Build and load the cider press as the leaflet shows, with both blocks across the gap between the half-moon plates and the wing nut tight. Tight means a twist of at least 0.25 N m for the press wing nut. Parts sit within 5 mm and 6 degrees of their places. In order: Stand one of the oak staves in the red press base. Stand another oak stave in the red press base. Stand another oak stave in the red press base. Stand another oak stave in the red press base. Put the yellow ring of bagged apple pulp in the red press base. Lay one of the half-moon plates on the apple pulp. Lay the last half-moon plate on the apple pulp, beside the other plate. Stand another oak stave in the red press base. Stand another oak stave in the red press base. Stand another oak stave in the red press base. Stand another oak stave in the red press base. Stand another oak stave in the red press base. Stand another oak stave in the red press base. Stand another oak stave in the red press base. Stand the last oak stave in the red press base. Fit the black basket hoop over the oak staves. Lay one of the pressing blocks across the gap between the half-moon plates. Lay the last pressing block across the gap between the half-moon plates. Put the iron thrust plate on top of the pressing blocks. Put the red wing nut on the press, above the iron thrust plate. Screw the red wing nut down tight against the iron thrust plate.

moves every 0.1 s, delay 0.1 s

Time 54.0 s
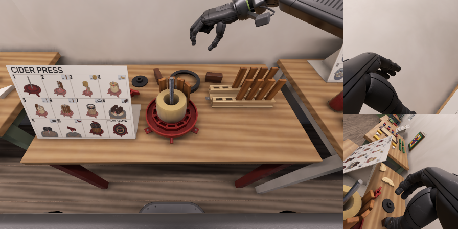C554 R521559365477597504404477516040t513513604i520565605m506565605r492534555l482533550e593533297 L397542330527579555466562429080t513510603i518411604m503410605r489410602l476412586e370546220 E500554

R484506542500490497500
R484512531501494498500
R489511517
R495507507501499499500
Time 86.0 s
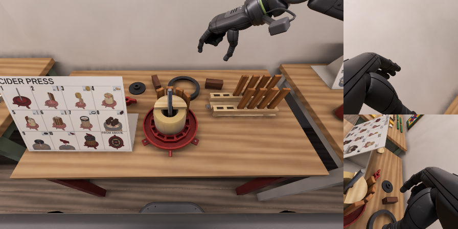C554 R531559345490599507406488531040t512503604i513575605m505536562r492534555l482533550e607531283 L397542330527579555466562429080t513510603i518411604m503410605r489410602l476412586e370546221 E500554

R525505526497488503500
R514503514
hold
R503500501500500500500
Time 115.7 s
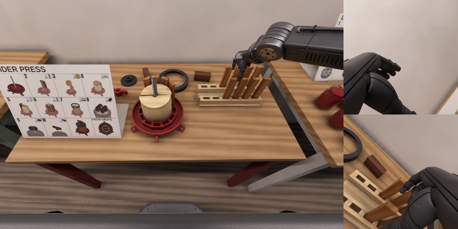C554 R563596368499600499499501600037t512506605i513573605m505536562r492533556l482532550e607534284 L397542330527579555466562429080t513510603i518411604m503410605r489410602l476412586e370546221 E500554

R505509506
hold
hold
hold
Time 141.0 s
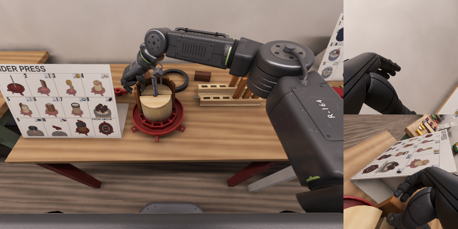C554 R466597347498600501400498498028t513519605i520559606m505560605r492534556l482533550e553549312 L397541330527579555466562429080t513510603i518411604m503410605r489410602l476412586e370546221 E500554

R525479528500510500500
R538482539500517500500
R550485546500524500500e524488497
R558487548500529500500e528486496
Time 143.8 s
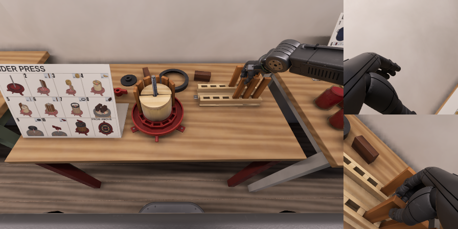C554 R576608370500600500500500600010t513528605i520550606m505551606r492534556l482533550e610542282 L397541330527579555466562429080t513510603i518411604m503410605r489410602l476412586e370546221 E500554

Rt500503499i499496499m500499500
Rt500509497i499495498m500498498r500500499l500500499
Rt501514495i499493497m500497497r500500498l500500498
Rt501516495i498492497m500495497r500500497
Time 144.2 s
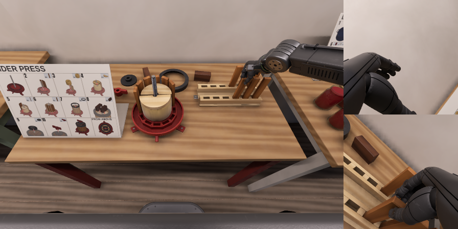C554 R576608370500600500500500600008t512528605i520548606m505550605r492534555l482533550e610542282 L397541330527579555466562429080t513510603i518411604m503410605r489410602l476412586e370546221 E500554

Rt502514495l501500498
R500498498m500494498r500500498l501500498
R500490498r500500498e499492500
R500480499r500500498l500500498
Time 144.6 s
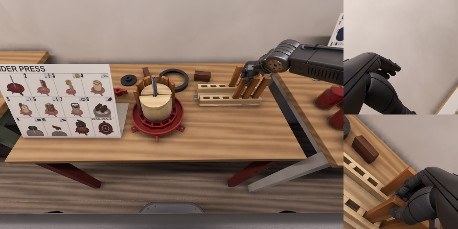C554 R576608370500600500500500600007t512529605i520549606m505550605r492533552l483533547e610542282 L397541330527579555466562429080t513510603i518411604m503410605r489410602l476412586e370546221 E500554

R500471498
R499467496r500500498l500500498
R492471488500497500500
R484477477500493500500
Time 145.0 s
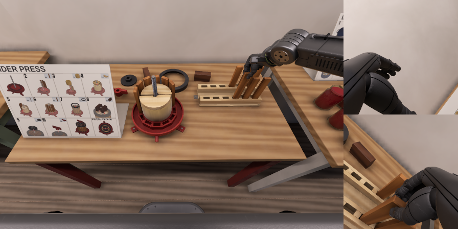C554 R575598368500600500498500600007t513529605i520549606m505550605r492533550l482533545e611538280 L397541330527579555466562429080t513510603i518411604m503410605r489410602l476412586e370546221 E500554

R472483464500485500500r500501498l500501499
R462486454500477500500
R453488448500470500500e511498482
R447489446499466500500e507496487
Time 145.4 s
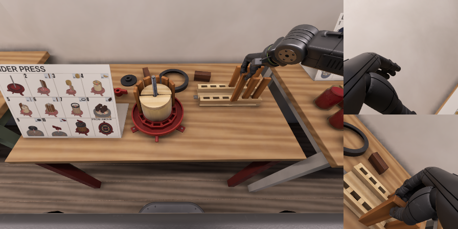C554 R564593356500600501478499597007t513529605i520549606m505550605r492534548l482534544e615537274 L397541330527579555466562429080t513510603i518411604m503410605r489410602l476412586e370546221 E500554

R443490448499464500500t502513496r499501499l500501499e503494493
R440492451499463500500
R437493455499462501500
R434493458499462501500
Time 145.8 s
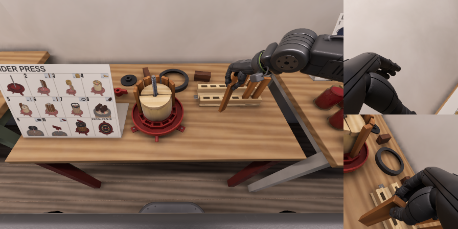C554 R542590339501600501436500577007t513529605i520549606m505550605r491535547l482535543e615535273 L397541330527579555466562429080t513510603i518411604m503410605r489410602l476412586e370546221 E500554

R432494461499462501500
R430494465499462501500e472489534
R428495470499462501500e464490540
R426496474500462501500e456492544
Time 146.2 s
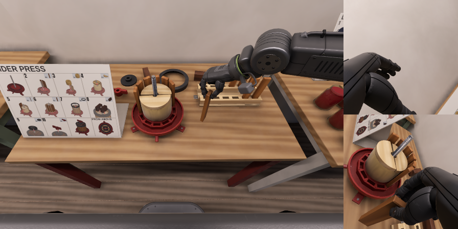C554 R522589329501600500413501549007t513529605i520549606m505550605r491535547l482535543e607532283 L397541330527579555466562429080t513510603i518411604m503410605r489410602l476412586e370546221 E500554

R425497479500463501500
R424497484500463501500
R423498490499463501500
R422499496500462501500e427518544
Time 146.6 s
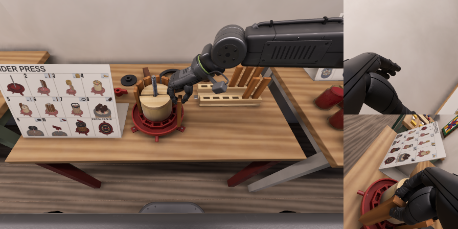C554 R498588324501600500400501509007t513529605i520549606m505550605r491535547l482535543e590533299 L397541330527579555466562429080t513510603i518411604m503410605r489410602l476412586e370546221 E500554

R422500503500463501500e419523539
R424502510500463502500e415526531
R432505518500467502500
R442508523500472502500
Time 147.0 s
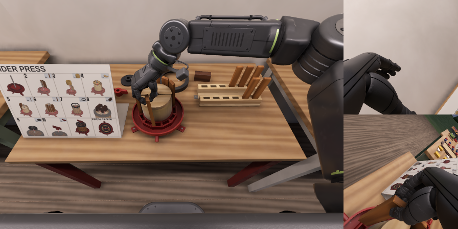C554 R471589328501600500407501464007t513529605i520549606m505550605r491535547l482535543e563540310 L397541330527579555466562429080t513510603i518411604m503410605r489410602l476412586e370546221 E500554

R462511525500480501500
R481512524500487501500
R500513520
R510512516
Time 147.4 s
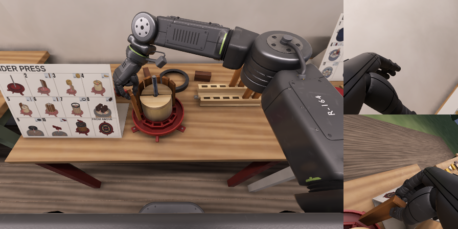C554 R465592335501600499413500450007t513529605i520549606m505550605r491535547l482535543e547547311 L397541330527579555466562429080t513510603i518411604m503410605r489410602l476412586e370546220 E500554

R512508509
hold
R503501501501500500500
hold
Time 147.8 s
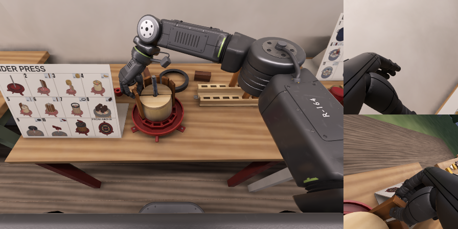C554 R467594338500600500413500450007t513529605i520549606m505550605r491535547l482535543e548549311 L397541330527579555466562429080t513510603i518411604m503410605r489410602l476412586e370546220 E500554

hold
hold
R501499498500501500500
R501499498500504500500
R501500498500505500500
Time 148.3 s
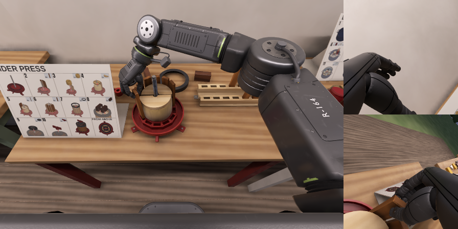C554 R467594338501600500413500451007t513529605i520549606m505550605r491535547l482535543e548549311 L397541330527579555466562429080t513510603i518411604m503410605r489410602l476412586e370546221 E500554

R502502498
R502504499
R501505499
R501506499e498502500
